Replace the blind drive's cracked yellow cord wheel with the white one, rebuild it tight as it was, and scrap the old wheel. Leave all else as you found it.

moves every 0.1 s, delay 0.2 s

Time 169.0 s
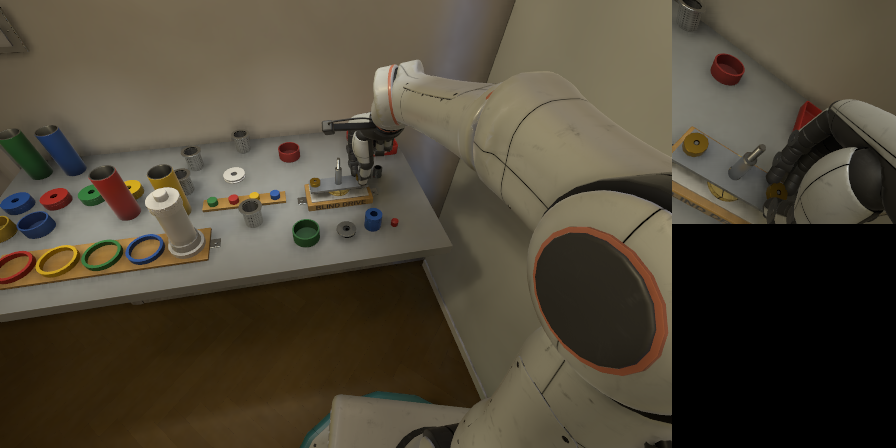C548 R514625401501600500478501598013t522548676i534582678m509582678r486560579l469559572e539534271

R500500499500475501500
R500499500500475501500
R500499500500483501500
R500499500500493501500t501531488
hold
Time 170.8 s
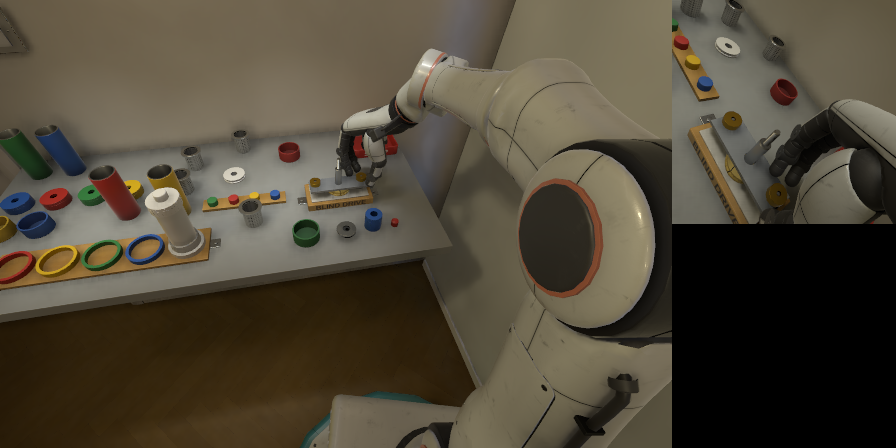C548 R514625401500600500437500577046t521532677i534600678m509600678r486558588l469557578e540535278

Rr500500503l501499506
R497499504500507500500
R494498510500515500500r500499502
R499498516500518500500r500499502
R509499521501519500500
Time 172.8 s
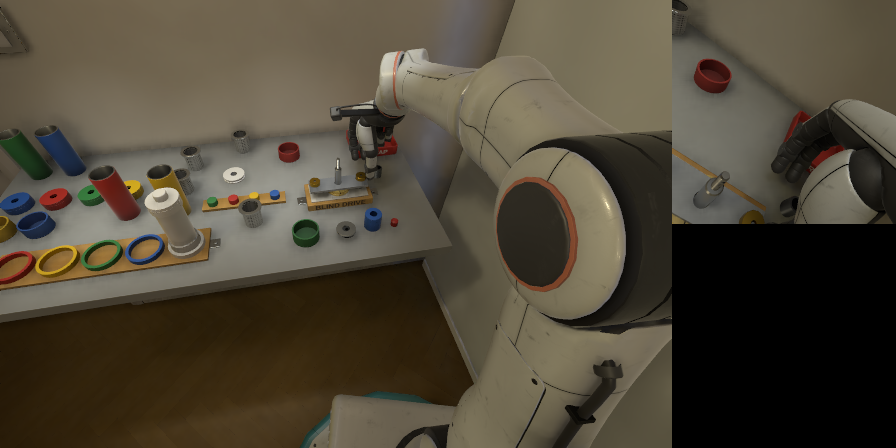C548 R513625414500600500482501598051t512528676i534600678m509601678r486557593l470555585e537536282

R487499474t513501501
R505500474t509494502
R520501481t505489503
R526500497t499489502
R524500512t494492501
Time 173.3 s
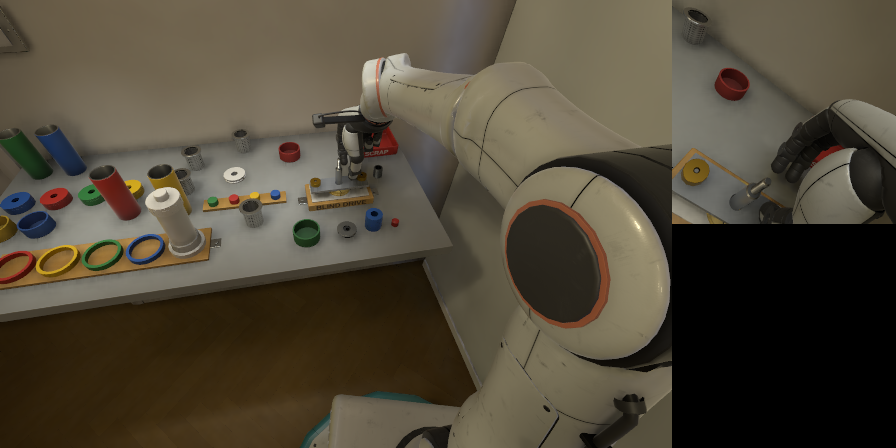C548 R512625406500600501482499598045t530535677i534600678m509601678r486557593l470555585e538534274

R511500522t491499499
R498499526t492506499
R483499518t497511499
R473499504t503512499
R476499487t508509499
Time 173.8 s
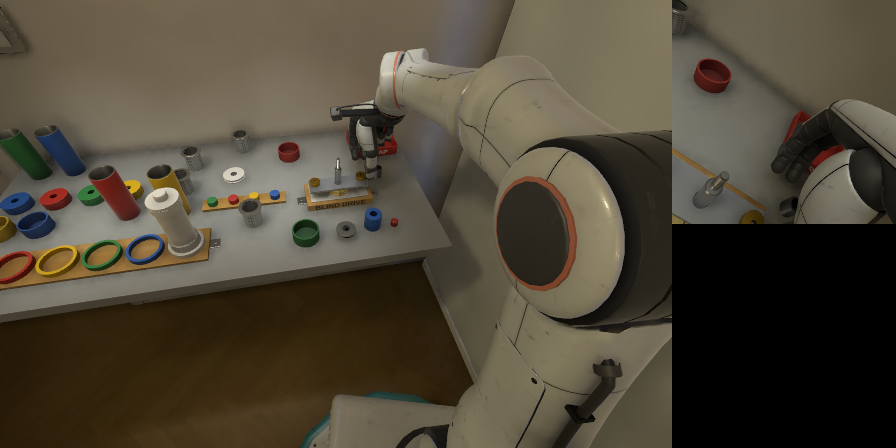C548 R512625415500600500482500598049t511530676i534600678m509601678r486557593l470555585e537536282

R487499473t513502501
R505500473t510495502
R520501481t504489503
R525500498t499490502
R523500512t494492501
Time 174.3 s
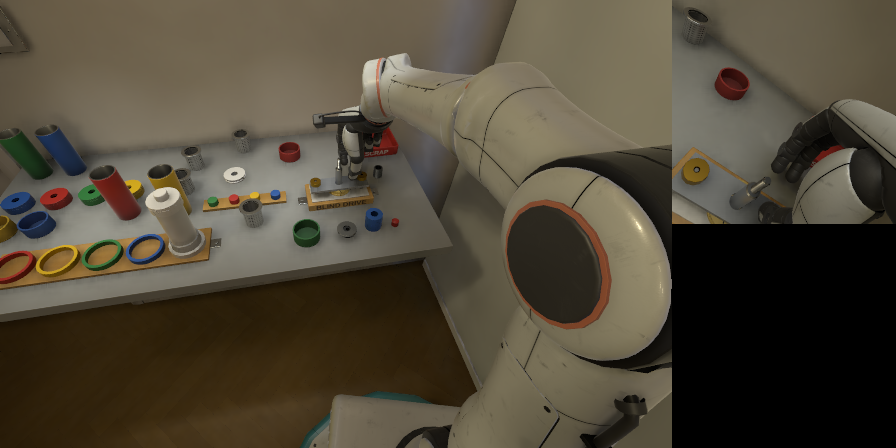C548 R512625406500600501482499598046t529533677i534600678m509601678r486557593l470555585e538534274

R511500522t494500499
R498499526t495506499
R485499519t500509499
R477500509t504508499
R477499495t506505500
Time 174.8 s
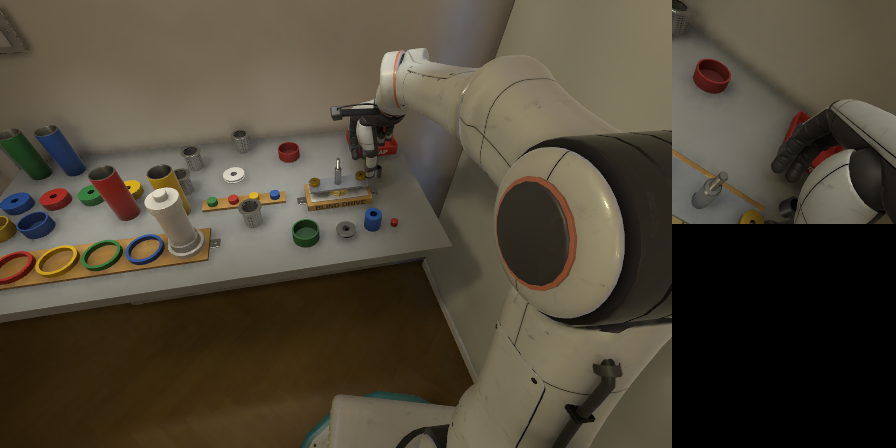C548 R513625415500600500482500598046t516533676i534600678m509601678r486557593l470555585e537536282

R482499484t505500500
R493498478t502499501
R504499477t500498500
R515499483t499498500
R522499492
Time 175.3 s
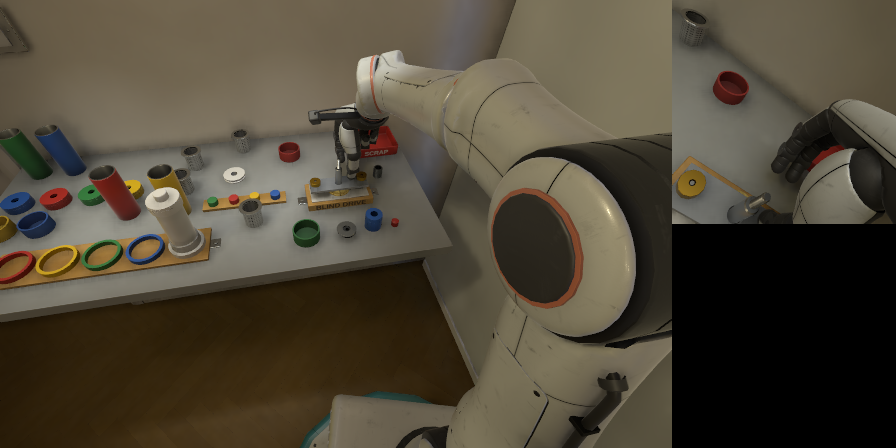C548 R507625408500600500482500598046t523534677i534600678m509601678r486557593l470555585e537535276

R522500504t498500500
R519500514t497503500
R512499514
Rt500508499
R501499501t501507499
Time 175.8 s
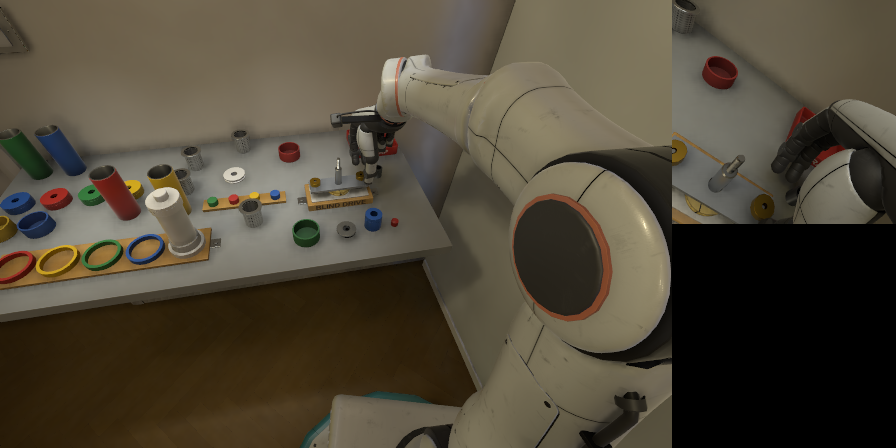C548 R517625409500600500482500598051t519529677i534600678m509601678r486557593l470555585e538535277

Rt502505500
Rt503504500
hold
Rt504504500m500499500
R502499499t503506500i500496500m500495500
